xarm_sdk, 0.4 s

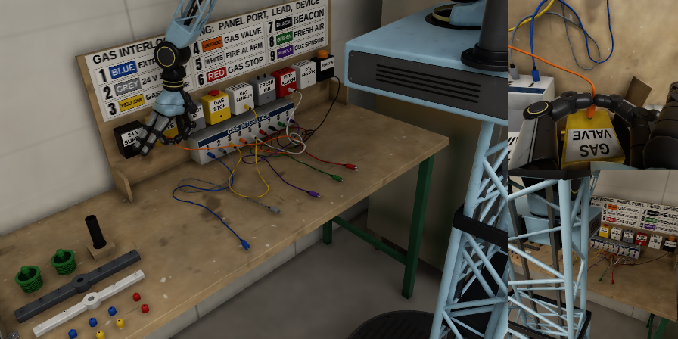R 806 237 143, 5 17 -99, -2 99 17, 0, tips 0 -13 157, 30 126 156, 0 9 159, -30 116 164. Base. Camera -261 834 757, 65 -55 -53, -69 -72 -9
arm.set_servo_cartesian([806.4, 237.1, 142.8, 170.5, 2.8, -179.3])
arm.set_gripper_position(0)
arm.move_thumb(0.0, -13.0, 157.4)
arm.move_index(30.3, 125.7, 155.9)
arm.move_middle(0.0, 9.3, 159.3)
arm.move_ring(-30.3, 116.3, 164.1)
base.move(0.0, 0.0, 0.0)

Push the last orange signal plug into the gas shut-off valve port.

arm.set_servo_cartesian([813.9, 237.0, 148.8, 170.5, 2.9, -179.2])
arm.move_thumb(0.0, -8.6, 154.0)
arm.move_index(30.3, 125.4, 156.2)
arm.move_middle(0.0, 2.1, 154.4)
arm.move_ring(-30.3, 121.3, 160.1)
base.move(0.1, 0.0, 0.0)
